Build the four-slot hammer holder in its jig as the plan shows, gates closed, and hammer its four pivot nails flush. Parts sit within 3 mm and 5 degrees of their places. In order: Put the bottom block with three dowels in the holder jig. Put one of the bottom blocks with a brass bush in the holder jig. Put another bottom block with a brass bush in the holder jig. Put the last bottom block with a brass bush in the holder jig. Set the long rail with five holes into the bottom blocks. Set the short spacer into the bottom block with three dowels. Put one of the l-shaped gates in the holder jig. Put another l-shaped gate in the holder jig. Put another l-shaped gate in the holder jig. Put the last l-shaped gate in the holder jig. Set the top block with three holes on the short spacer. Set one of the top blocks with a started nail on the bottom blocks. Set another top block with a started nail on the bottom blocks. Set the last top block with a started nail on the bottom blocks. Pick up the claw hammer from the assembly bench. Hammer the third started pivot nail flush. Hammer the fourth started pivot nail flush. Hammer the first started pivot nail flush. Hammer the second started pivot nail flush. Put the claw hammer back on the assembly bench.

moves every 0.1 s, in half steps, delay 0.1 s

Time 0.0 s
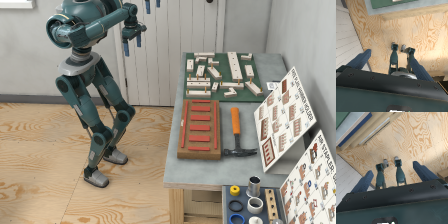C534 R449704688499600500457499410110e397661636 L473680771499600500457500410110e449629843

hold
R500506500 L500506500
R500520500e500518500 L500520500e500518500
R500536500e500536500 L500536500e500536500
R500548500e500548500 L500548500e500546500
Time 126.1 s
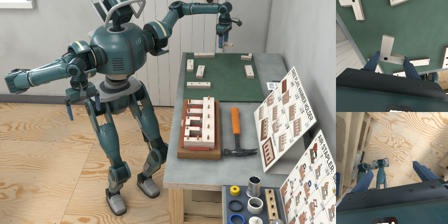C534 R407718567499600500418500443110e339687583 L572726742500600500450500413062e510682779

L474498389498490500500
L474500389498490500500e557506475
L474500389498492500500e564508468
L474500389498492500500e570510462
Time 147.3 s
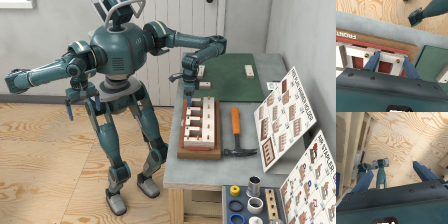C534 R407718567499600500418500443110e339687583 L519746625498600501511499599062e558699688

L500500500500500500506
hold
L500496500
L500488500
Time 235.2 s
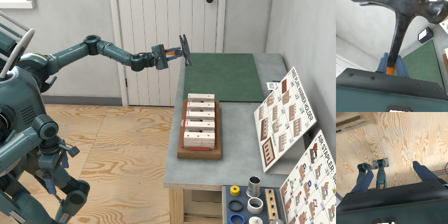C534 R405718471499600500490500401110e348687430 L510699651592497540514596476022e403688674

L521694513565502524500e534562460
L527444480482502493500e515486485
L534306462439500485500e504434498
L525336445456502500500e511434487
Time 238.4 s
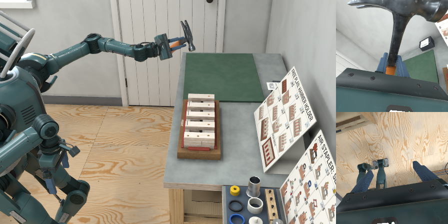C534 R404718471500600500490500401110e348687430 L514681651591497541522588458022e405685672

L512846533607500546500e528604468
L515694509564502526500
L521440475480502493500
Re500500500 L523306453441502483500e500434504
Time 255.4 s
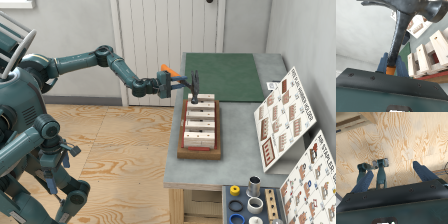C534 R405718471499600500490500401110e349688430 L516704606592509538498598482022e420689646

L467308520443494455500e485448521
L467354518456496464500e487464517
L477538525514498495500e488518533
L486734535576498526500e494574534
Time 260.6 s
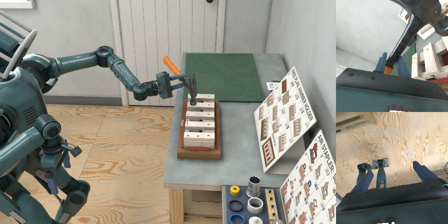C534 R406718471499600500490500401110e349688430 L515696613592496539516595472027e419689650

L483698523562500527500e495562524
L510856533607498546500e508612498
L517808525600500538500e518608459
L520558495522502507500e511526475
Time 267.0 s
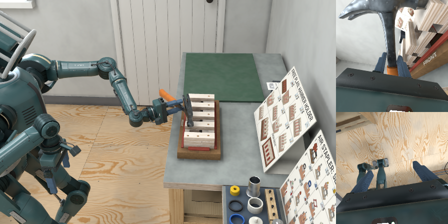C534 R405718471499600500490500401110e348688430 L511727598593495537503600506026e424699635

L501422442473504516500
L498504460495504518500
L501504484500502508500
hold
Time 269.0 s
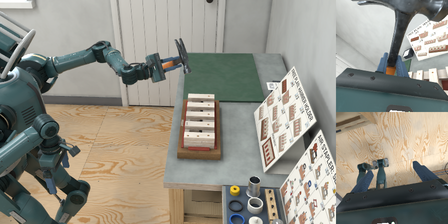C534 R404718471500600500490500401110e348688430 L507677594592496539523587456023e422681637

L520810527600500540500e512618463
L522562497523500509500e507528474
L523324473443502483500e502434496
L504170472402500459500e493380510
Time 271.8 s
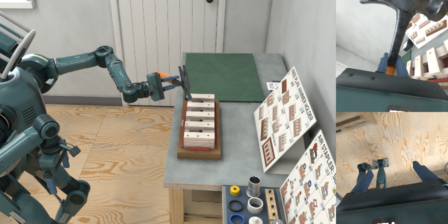C534 R405718471499600500490500401110e348688430 L508707596592497538511598483022e423691639

Re500502500 L525434481476502493500e503476488
L518236469416502471500e497400512
L486148473393502458500e489376513
L461292490434502472500e489428515
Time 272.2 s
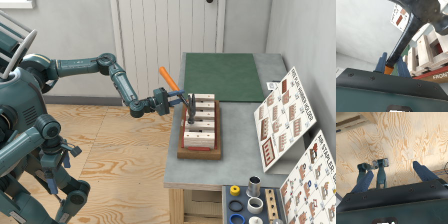C534 R405718471499600500490500401110e348688430 L513697594592497540515595473026e423684635

L467570516520502507500e496522530
L496802528588500539500e507596516
L516862533611498548500e512630469
L521700511565500524500e508580461
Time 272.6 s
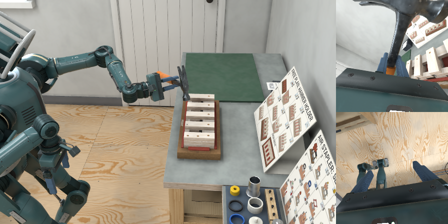C534 R405718471499600500490500401110e348688430 L508707596592497538511598481022e423690639

Re500500500 L525430481475502491500e501478490
L516242469416502471500e497404512
L488148471393500456500e488372509
L461294490436502474500
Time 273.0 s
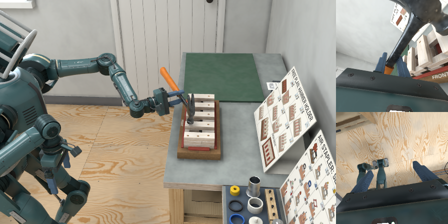C534 R406719471499600500490500401110e348688430 L513707595592496539512597481028e423691635

L465568514523502509500e496520530
L496800530590500539500e509602514
L518866533613498548500e510632471
L521702511566500526500e508580461
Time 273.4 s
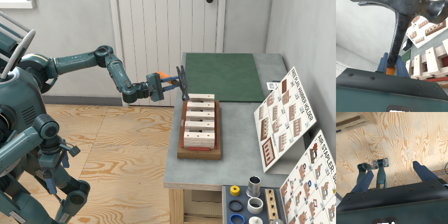C534 R405718471499600500490500401110e348688430 L508707596592497538511598481022e423690639

L525428481475502491500e503474490
Re502506500 L528304460439502485500e500418500
L517344447460504504500
L503446450487506519500
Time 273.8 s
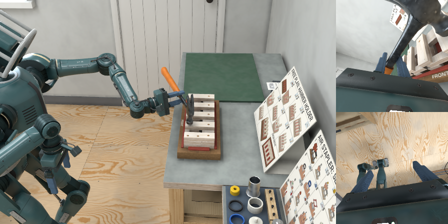C534 R405718471499600500490500401110e348688430 L514711595592498539508599486027e424692634

L503490476
hold
hold
hold
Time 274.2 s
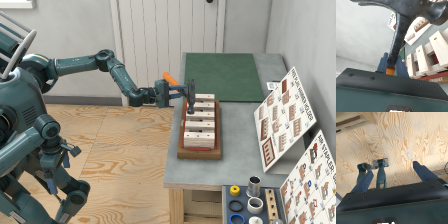C534 R405718471499600500490500401110e349688430 L514704588593508536499598481022e424688631

L496500502498500504500
L490502505499500512500
L483506511497502524500
L473512516496502534500
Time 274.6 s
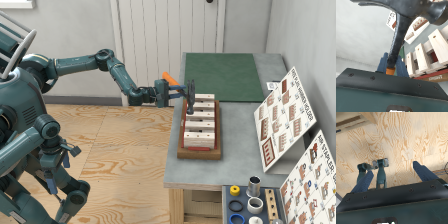C534 R405718471499600500490500401110e349688430 L513705589592513536494598481022e424687632

L465520522495502546500
L457524526493504554500e488476537
L453522527493508558500
L449522527491510561500
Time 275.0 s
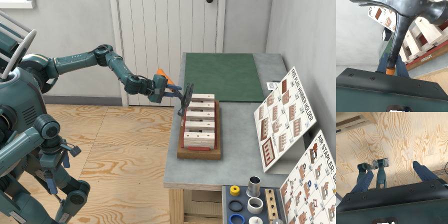C534 R405718471499600500490500401110e349688430 L505711594582548533457588479022e421683641

L449524525489510561500
L449522525489510561500
L447522525489512561500
L445520525487514561500
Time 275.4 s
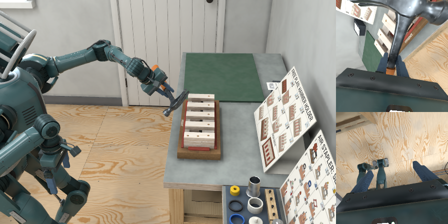C534 R405718471499600500490500401110e349688430 L496715599559577525425563480022e420682645

L445520523485514559500
L445518521483514557500
L453514519485514549500
L461510516486512541500
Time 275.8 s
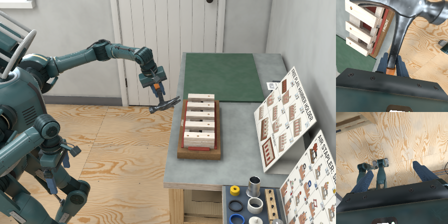C534 R405718471499600500490500401110e349688430 L485720604523597512404524486022e419683647

L472506510490508529500
L482502505493504516500
L490498501494502508500
hold
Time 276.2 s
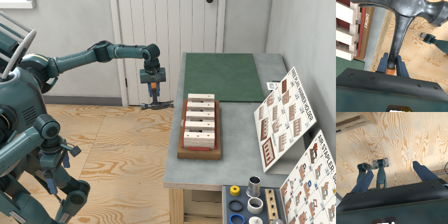C534 R405718471499600500490500401110e349688430 L479722607501600504400501492022e420685647

hold
hold
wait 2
L500496498e500494500
Le500494500
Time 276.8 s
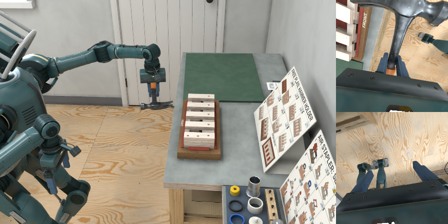C534 R405718471499600500490500401110e349688430 L479722607500600504400500492022e420685647

hold
hold
B503500499
B510501497
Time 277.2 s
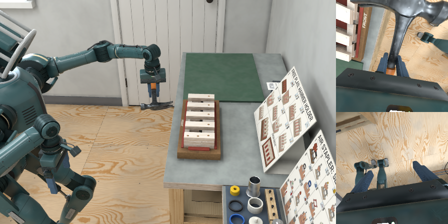C534 R405718471499600500490500401110e349688430 L479722606500600504400500492022e420685647

B520502495
B532503492
L502498500 B542503489
B551503486
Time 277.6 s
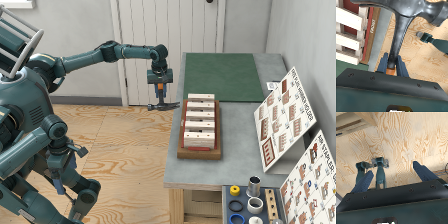C534 R413718470499600500488500401110e354688430 L489722604500600504400500494022e428685645

B558504485
B563505483
B566505482
B569504481
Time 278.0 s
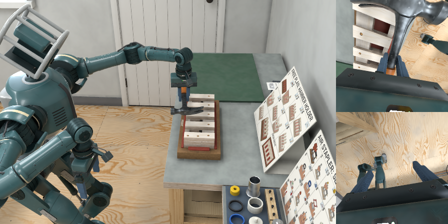C534 R434718465499600500483500401110e372688428 L516723595500600504400500499022e456685640

B569504482
B567504482
B563505483
B557504485
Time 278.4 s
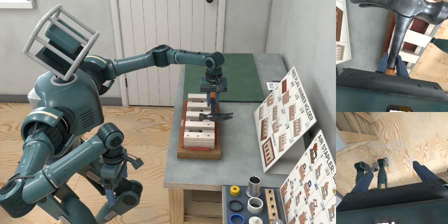C534 R457718458499600500478500402110e394688424 L546723584500600504400500504022e488685632

B550504487
B542503489
B532502491
B521501494
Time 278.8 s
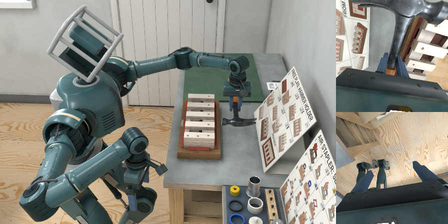C534 R475718452499600500474500403110e412688420 L569723574500600504400500508022e517685623

B510501497
hold
hold
hold
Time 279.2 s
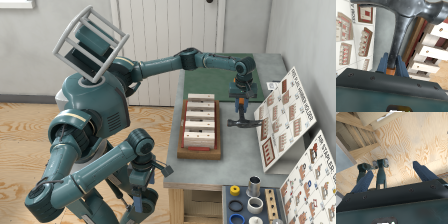C534 R476718451499600500474500404110e414688420 L571722573500600504400500509022e519685622

hold
hold
hold
L498502500
L498514498
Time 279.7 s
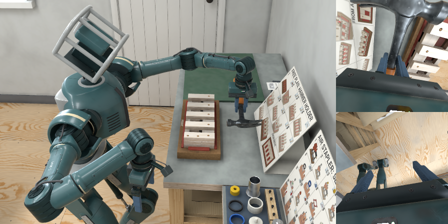C534 R476718451499600500474500404110e414688420 L571723573500600504400500509022e519685622

L500534498
L500552498
L500572498
L498586498
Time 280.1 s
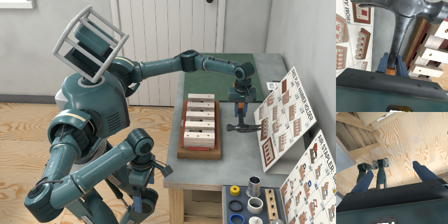C534 R476718451499600500474500404110e414688420 L571730573500600504400500509022e520689623

L498588498
L498582498e498536506
L500568498e498530502
L500554498e500520500
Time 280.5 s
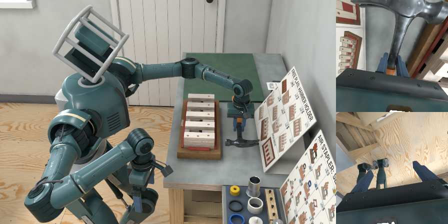C534 R476718451499600500474500404110e414688420 L571750572500600504400500509022e520698625

L500536498
L498522498
hold
L498498500
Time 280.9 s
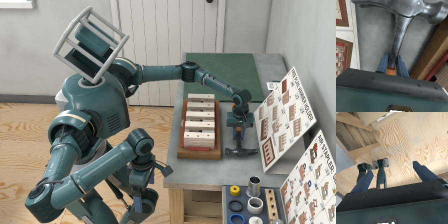C534 R476718451499600500474500404110e414688420 L571760572500600504400500509022e519702624

hold
L500494500
hold
L500498498
L500502498
L500506500
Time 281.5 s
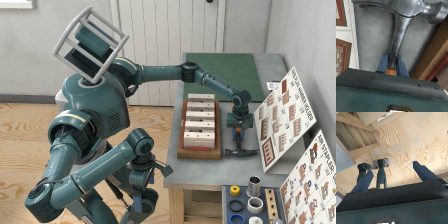C534 R476718451499600500474500404110e414688420 L571760572500600504400500509022e519702624

L500508500
L498510500500498502500
L498512500
L498496500500500500500
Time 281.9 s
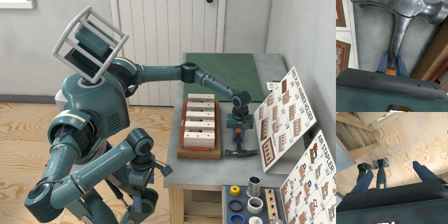C534 R476718451499600500474500404110e414688420 L571761572501600503400501508022e519703625

hold
hold
hold
L500496500
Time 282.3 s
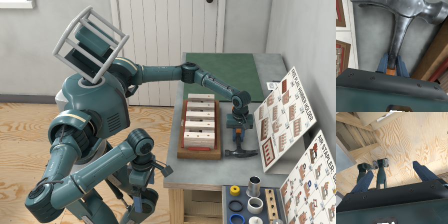C534 R476718451499600500474500404110e414688420 L571761572501600503400501508022e519703625

hold
L498500500502500500528
hold
hold
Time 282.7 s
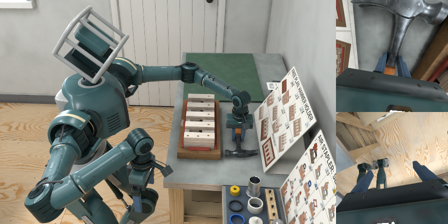C534 R476718451499600500474500404110e414688420 L571761572501600503400501508033e519703625

hold
hold
hold
L500494500
L500482500
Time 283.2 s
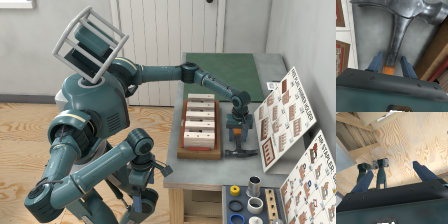C534 R476718451499600500474500404110e414688420 L571761572501600504400501508050e519703625

L500464500
L500444500
L500424502
L500406502
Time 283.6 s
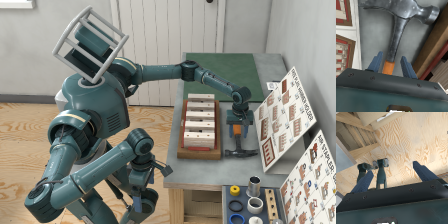C534 R476718451499600500474500404110e414688420 L571754572501600503400501508050e519700625

L500396500
L498394498502500502500e501444484
L498400500
L500408500
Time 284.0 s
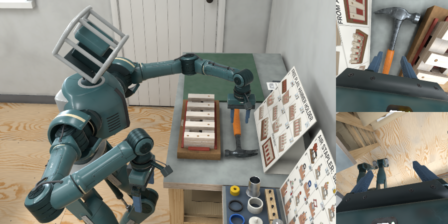C534 R476718451499600500474500404110e414689420 L571730572500600504400500508050e520687623

L500426500
L500446500
L500466500
hold
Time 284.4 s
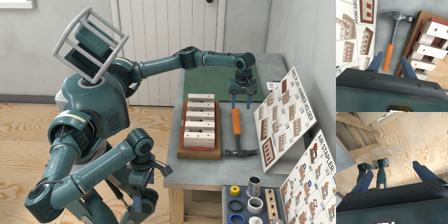C534 R476718451499600500474500404110e414689420 L571717572500600504400500509050e519682620

hold
hold
hold
Re496490500 L490502503500500500492e499490514
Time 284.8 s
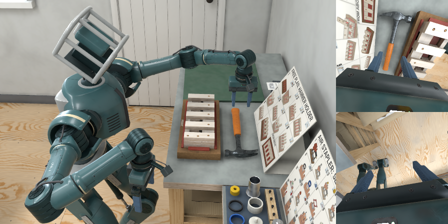C534 R476718451499600500474500404110e414689420 L571715572500600504400500509050e519681620

L478504505e494490530
L460508508e490492543
L442514509498500500500e487504553
L427514512e478500567
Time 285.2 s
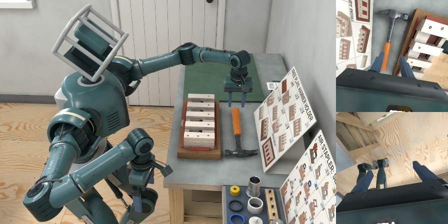C534 R476718451499600500474500404110e414687420 L563717574501600504400500509042e517680628

L413516517498500500500e474496570
L407518519498500500500e472500568
L407520517e473508560
L407520515496500502500e475510551
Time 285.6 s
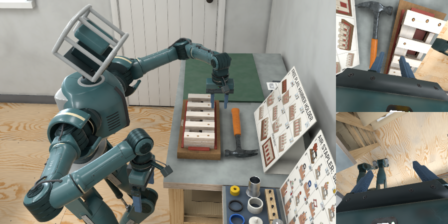C534 R476718451499600500474500404110e414687420 L546720577501600503400501508042e513680639

L407520515
L409520517498502500500
L413524517498502500500
L425528512
